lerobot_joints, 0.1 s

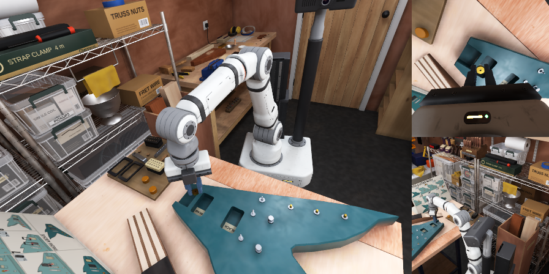R joints 18 17 80 0 85 -44, 555 -160 92, -2 1 -100, -43 90 1, 17. Torso joints 336. Base. Camera 877 42 561, -72 -32 -61, -31 94 -13
{"j1.pos": 18.0, "j2.pos": 16.8, "j3.pos": 79.5, "j4.pos": 0.1, "j5.pos": 84.7, "j6.pos": -43.6, "grip.pos": 16, "t1.pos": 336.0, "forward.pos": 0.0, "left.pos": 0.0, "turn_left.pos": 0.0}

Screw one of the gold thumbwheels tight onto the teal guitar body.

{"j1.pos": 15.2, "j2.pos": 17.9, "j3.pos": 77.5, "j4.pos": 0.4, "j5.pos": 85.6, "j6.pos": -66.8, "grip.pos": 0, "t1.pos": 336.0, "forward.pos": 0.0, "left.pos": 0.0, "turn_left.pos": 0.0}
